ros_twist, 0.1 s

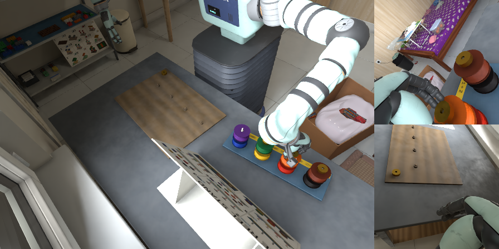R 423 -366 901, -45 -3 -89, 64 69 -34, 81, tips 13 -10 103, 18 89 104, 3 90 105. L 416 553 847, 0 0 -100, 93 -36 0, 34, tips 13 -16 104, 20 -63 105, 5 -62 105. Base. Camera 873 617 1500, -38 -47 -80, -72 70 -7

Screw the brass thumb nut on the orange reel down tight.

right_twist: {linear: {x: 0.000, y: 0.000, z: 0.000}, angular: {x: 0.00, y: 0.00, z: 0.00}}
right_gripper: {position: 0.081}
right_thumb: {thumb_x: 0.000, thumb_y: 0.000, thumb_z: 0.000}
right_index: {index_x: 0.000, index_y: 0.000, index_z: 0.000}
right_middle: {middle_x: 0.000, middle_y: 0.000, middle_z: 0.000}
left_twist: {linear: {x: 0.006, y: 0.001, z: 0.003}, angular: {x: 0.00, y: 0.01, z: 1.87}}
left_gripper: {position: 0.034}
left_thumb: {thumb_x: 0.000, thumb_y: 0.000, thumb_z: 0.000}
left_index: {index_x: 0.000, index_y: 0.000, index_z: 0.000}
left_middle: {middle_x: 0.000, middle_y: 0.000, middle_z: 0.000}
cmd_vel: {linear: {x: 0.000, y: 0.000}, angular: {z: 0.00}}
